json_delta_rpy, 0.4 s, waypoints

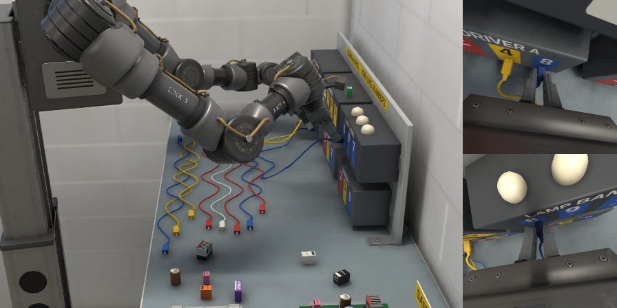R 635 -11 193, 55 6 -84, -16 -97 -18, 13. L 701 402 56, 58 -15 -80, -17 -98 7, 13. Base. Camera 104 -1428 813, 17 90 -41, 98 -19 -2

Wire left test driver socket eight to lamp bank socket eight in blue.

{"right": {"position": {"x": 1.4, "y": 0.3, "z": -0.3}, "rotation": {"roll": 0.1, "pitch": -1.1, "yaw": -1.0}, "grip": 0.34}, "left": {"position": {"x": -0.5, "y": 0.6, "z": -1.5}, "rotation": {"roll": -0.1, "pitch": -1.8, "yaw": 0.0}, "grip": 0.33}, "base": {"forward": 1.5, "left": 0.0, "turn_left": -0.3}}
